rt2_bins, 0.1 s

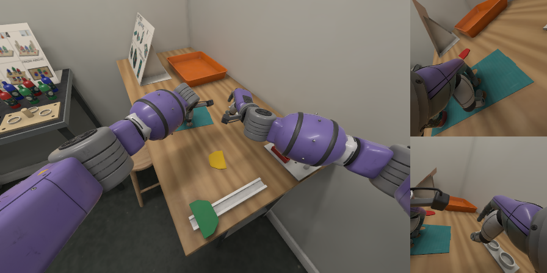R 636 -203 901, 62 15 -77, 76 -34 55, 20, tips 15 22 124, 15 71 125, 6 43 74, -10 40 66. L 690 -43 796, -1 0 -100, -100 -8 1, 5, tips 17 -32 107, 18 -60 108, 6 -44 69, -10 -41 61. Base. Head -11 48. Camera 177 -16 1266, 65 -13 -74, -20 -98 0

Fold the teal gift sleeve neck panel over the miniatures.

0 128 128 128 128 128 128 207 128 129 128 128 126 128 128 128 128 128 128 128 128 128 129 127 128 128 255 128 128 128 128 128 128 128 128 128 128 128 128 128 128 128 128 128
